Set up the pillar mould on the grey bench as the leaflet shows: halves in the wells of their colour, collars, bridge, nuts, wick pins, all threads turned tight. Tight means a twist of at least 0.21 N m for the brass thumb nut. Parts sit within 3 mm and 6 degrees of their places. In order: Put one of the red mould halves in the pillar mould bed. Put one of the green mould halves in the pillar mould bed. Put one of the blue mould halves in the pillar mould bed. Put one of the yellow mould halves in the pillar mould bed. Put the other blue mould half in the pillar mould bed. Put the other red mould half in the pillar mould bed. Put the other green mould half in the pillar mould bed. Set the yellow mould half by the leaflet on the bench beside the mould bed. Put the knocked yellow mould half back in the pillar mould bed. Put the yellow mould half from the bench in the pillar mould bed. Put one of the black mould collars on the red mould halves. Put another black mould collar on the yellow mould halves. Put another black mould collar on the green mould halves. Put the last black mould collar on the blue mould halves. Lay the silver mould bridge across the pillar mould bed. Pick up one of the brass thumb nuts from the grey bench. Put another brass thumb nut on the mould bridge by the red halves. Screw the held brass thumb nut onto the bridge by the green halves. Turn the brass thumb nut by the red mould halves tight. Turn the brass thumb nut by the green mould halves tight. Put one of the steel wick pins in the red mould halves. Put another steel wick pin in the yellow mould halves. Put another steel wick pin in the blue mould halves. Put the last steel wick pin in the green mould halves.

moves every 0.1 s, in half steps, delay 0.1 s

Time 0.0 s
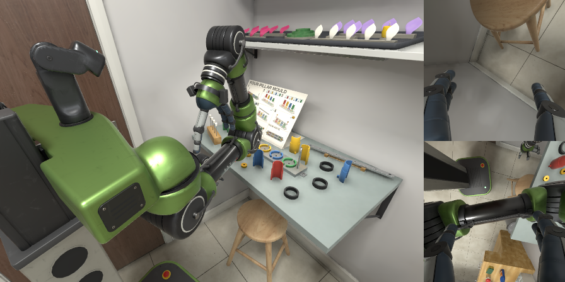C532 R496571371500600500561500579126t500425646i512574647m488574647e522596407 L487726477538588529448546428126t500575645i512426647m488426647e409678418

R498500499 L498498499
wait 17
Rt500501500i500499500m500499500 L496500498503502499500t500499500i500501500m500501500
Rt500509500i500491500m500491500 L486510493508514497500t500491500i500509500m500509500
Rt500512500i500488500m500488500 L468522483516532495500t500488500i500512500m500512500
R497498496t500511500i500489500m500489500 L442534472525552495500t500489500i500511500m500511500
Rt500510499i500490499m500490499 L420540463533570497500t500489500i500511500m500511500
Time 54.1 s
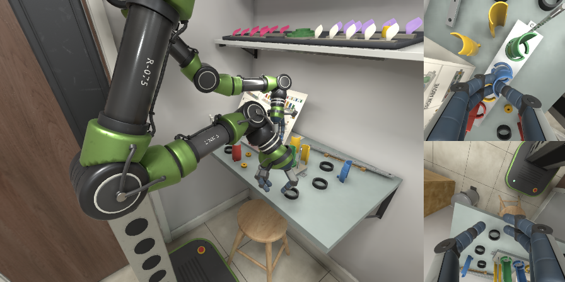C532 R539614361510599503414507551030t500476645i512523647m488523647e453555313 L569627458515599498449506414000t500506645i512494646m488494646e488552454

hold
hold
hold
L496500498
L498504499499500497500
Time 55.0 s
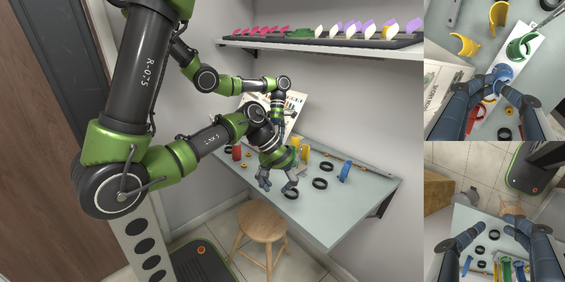C532 R539614362510599503414507551030t500476645i512523647m488523647e453555313 L570628458517599498449507414000t500506645i512494646m488494646e488552454

L498506499
L497506501
L497506501
L499508502
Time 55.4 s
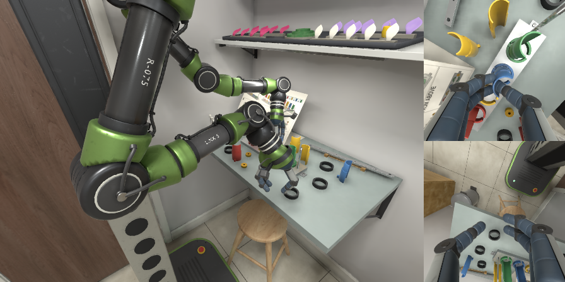C532 R539614362510599503414507551030t500476645i512523647m488523647e453555313 L570630458517599498449507414000t500506645i512494646m488494646e488552454

L499510502
L499512502
hold
L498506499
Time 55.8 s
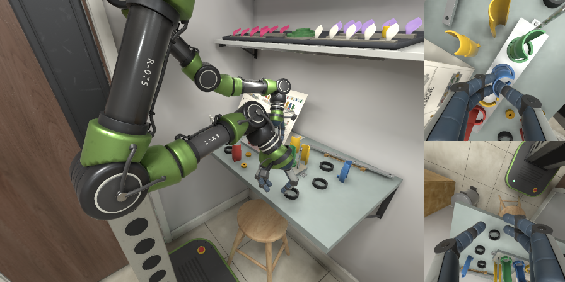C532 R539614362510599503414507551030t500476645i512523647m488523647e453555313 L570632458517599498449507414000t500506645i512494646m488494646e489551454

L498502499
hold
hold
hold
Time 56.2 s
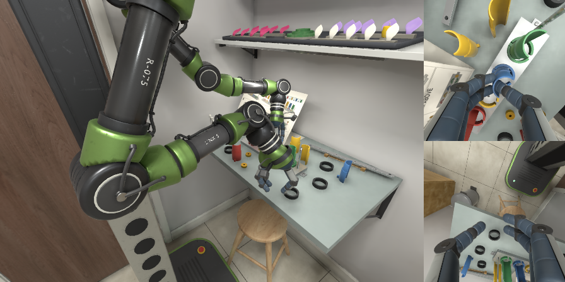C532 R539614362510599503414507551030t500476645i512523647m488523647e453555313 L570632458517599498449507414000t500506644i512494646m488494646e489551454

Rt500505500i500495500m500495500 Lt500495498i500506498m500504499
Lt500501500i500501500m500501500
Ri500495500m500495500 Lt500501500i500498500m500498500
Rt500505500i500495500m500495500 Lt500502500i500497500m500497500
Rt500508497i500494498m500494498 Lt500503500i500496500m500496500
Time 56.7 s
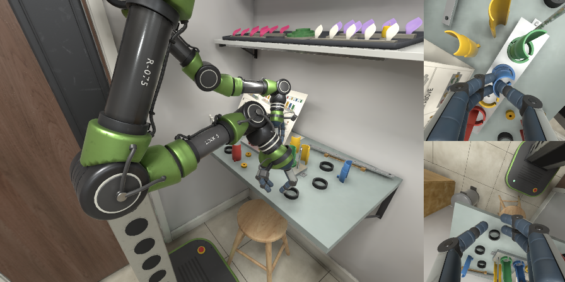C532 R539614362510599503414507551019t500481645i512518647m488518647e453555313 L570632458517599498449507414000t500508645i512492647m488492646e490551454

Rt500503500i500497500m500497500 Lt500506500i500493500m500494500
Rt500508497i500493498m500493498 Lt500506500
Rt500497501i500502501m500502501
Rt500498501i500501501m500501501 Li500498500m500498501
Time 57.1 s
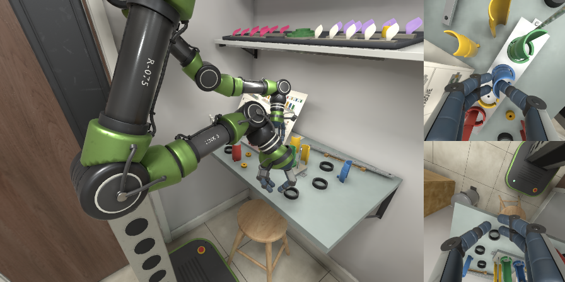C532 R539614362510599503414507551007t500488643i512512645m488512645e453555313 L570632458517599498449507414011t500514645i512486647m488487646e490551454

Lt500501501
R506500510504510500500 L497486501
R524502528512526502500 L497462501
R547504552522550505500 L486446502505508494500
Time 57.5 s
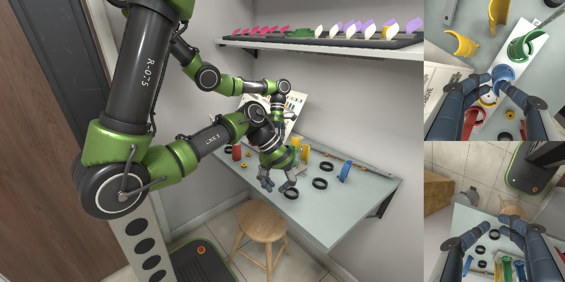C532 R540614362510599504415506553014t500484645i512515647m488515647e453556313 L570631458517599498449507414013t500515646i512486647m488486647e489551454

R571504575534574509500 L466442505513522484500
R588504595542592511500 L436454510523538474500
R599504608545604512500 L409470514532554465500
R604506615549610514500 L385482517537568463500
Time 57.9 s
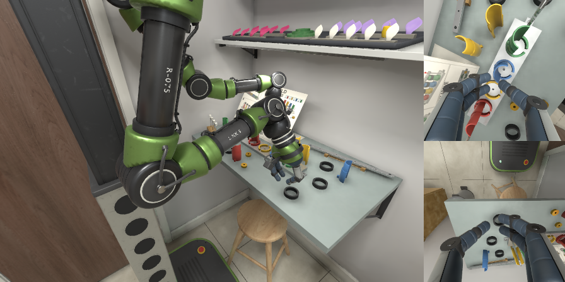C532 R551615375510598519443490582014t500484645i512515647m488515647e464564325 L565623460526597503440519422013t500515646i512486647m488486647e480557451

R608506617548612516500 L374490517541578465500
R608504617550612517500 L365494520541584474500
R608504617549612519500 L363496521539588482500
R608502617548614521500 L362494523538590493500
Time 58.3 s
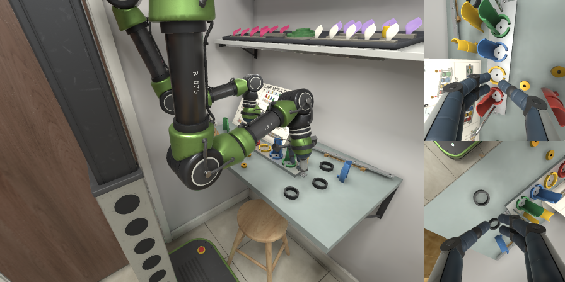C532 R571616397521590538509460591014t500484645i512515647m488515647e489571344 L544621463548588507419547465013t500515646i512485647m488486647e448569444

R608502617546614524500 L362492523535592502500
R605500618541614530500 L362490523535592511500
R603498619534614538500 L362488523533592519500
R589500619524612549500 L362486523533592524500
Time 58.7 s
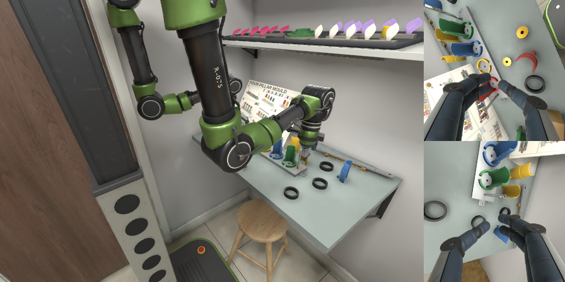C532 R588617416533585541564448556014t500484645i512515647m488515647e509569357 L522620467547588499413546518013t500515646i512485647m488486647e429571439

R575506616515608558500 L362484523531590527500
R553520611509602561500 L362484523532590530500
R530534603507594560500 L360484522532590530500
R508542588504582552500 L360482522533590531500
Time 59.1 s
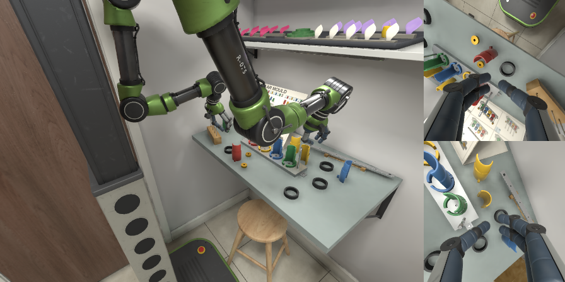C532 R599620434525592529596472505014t500484645i512515647m488515647e529560371 L500618470531595494429528565013t500515646i512485647m488486647e414569433

R497540571504566540500 L361482520533588531500
R491530547503546529500 L365482517533586528500
R493518526 L374482516531580527500
R494508511501512507500 L392484513526568523500
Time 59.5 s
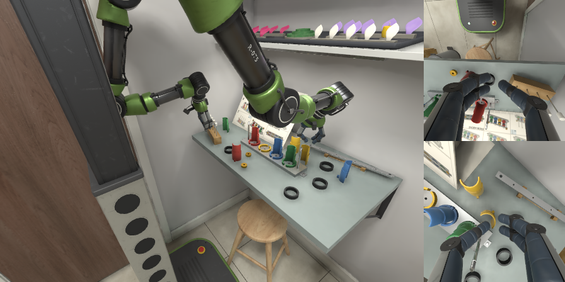C532 R598625444515596524597491476014t500484645i512515647m488515647e537553377 L479615474515599500465505594013t500515646i512485647m488486647e396562425

L416486510522554518500
R498502499500502500500 L442490508516538513500
hold
L486498502
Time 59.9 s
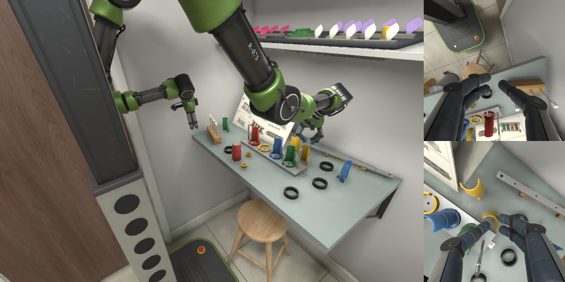C532 R598626444515596524596492474014t500484645i512515647m488515647e537553378 L467613475507600507490494599013t500515646i512485647m488486647e386556419

hold
hold
hold
hold
R498498499
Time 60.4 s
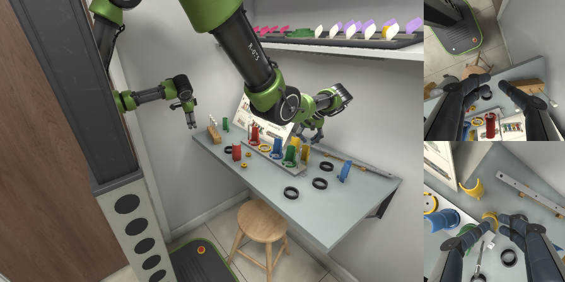C532 R598626444515596524596492474014t500484645i512515647m488515647e537553378 L467613476507599508491493599013t500515646i512485647m488486647e386555419

hold
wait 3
R499496497 L499500497
hold
hold
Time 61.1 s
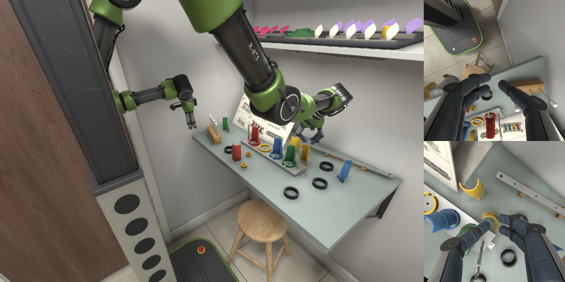C532 R598626444515596524596492474014t500484645i512515647m488515647e537553378 L467614475507599508491493599013t500515646i512485647m488486647e386555419

hold
R502520492
R505540487
R505554487
R503554490
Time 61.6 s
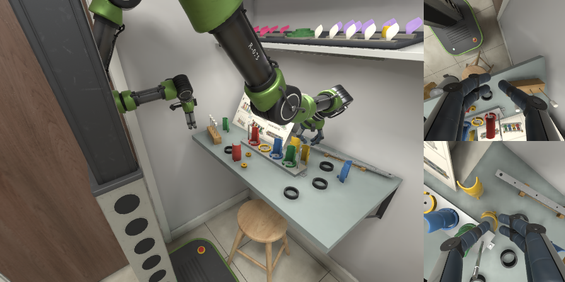C532 R599629443515596524596492474014t500484645i512515647m488515647e539552378 L467614475507599508491493599013t500515646i512485647m488486647e386555419

R500540496501500498500
hold
hold
Rt500503500i500495500m500495500
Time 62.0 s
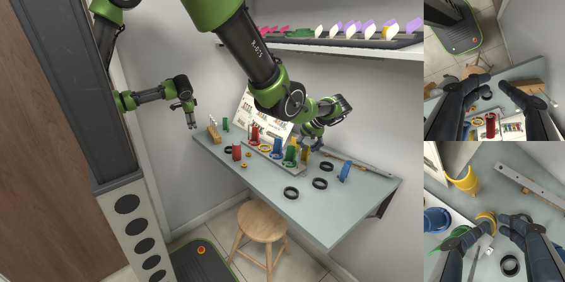C532 R599636442515596524596491474014t500484645i512515647m488515647e540551379 L467614475507599508491493599013t500515646i512485647m488486647e386555419

Rt500504500
Rt500504500i500494500m500494500
Rt500504501i500494500m500494500
Rt500504501i500494500m500494500
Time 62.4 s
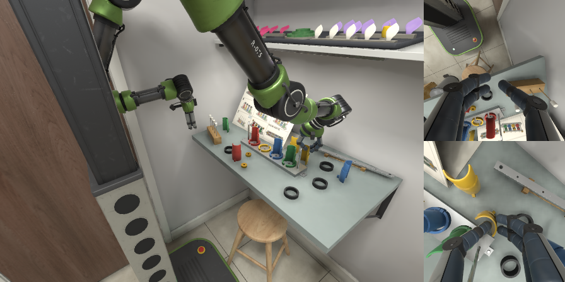C532 R599636442516596524596491474006t500487645i512511647m488511647e540551379 L467614475507599508491493599013t500515646i512485647m488486647e386555419

Rt500505500i500495500m500495500
R498496499i500499499m500499499
R498484499t500506497i500496498m500496498
R498470499t500510495i500492496m500492496
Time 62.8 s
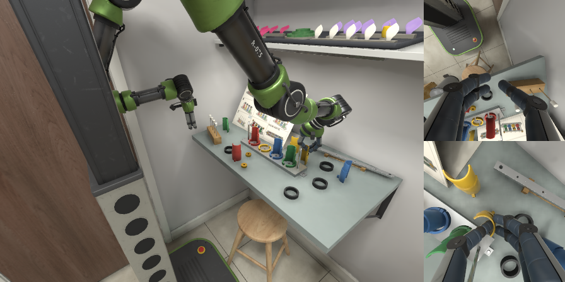C532 R599636442516596524596491474000t500491646i512506647m488506647e540551379 L467614475507599508491493599013t500515646i512485647m488486647e386555419

R498464499t500512493i500489495m500489495
R499464497t500511494
R497474496m500489495
Rt500511495
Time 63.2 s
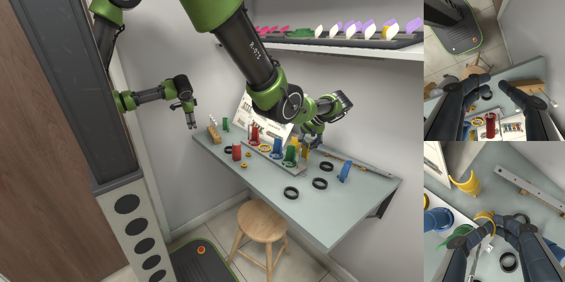C532 R599631442516596524596491474000t500493645i512505646m488506646e539552378 L467614475507599508491493599013t500515646i512485647m488486647e386555419

Ri500491496
hold
hold
R491476504502498501500
R481454510504496502500
